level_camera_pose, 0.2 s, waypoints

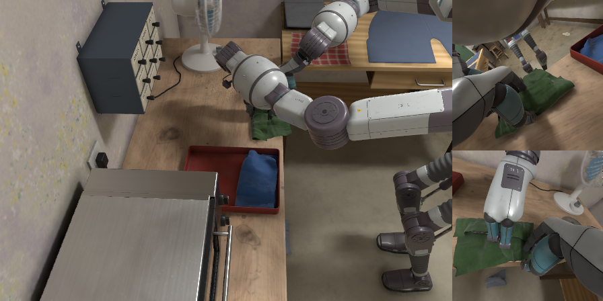R 169 1010 1176, 5 97 -25, -87 16 46, 22, tips 22 36 153, 30 79 154, 6 80 155. L 84 1015 1108, -4 100 0, -99 -4 14, 37, tips 22 -29 153, 30 -86 154, 6 -86 154. Base. Camera 1855, -3 74 67, 100 4 0
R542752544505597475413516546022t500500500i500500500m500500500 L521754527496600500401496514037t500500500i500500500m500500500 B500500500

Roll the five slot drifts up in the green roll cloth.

R543754544506597475413517546023m500502502 L519755527497600499400497504022t501487498i500506499m500502499
